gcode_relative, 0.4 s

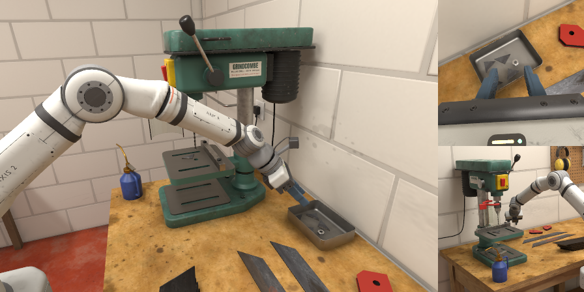R 80 -786 123, -27 -62 -74, -92 40 0, 42. Camera -436 -381 533, 88 -29 -38, -32 -95 -3

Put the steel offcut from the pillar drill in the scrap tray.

G91 G1 X36.9 Y68.2 Z49.3 A-5.2 B1.7 C3.1 S42.3
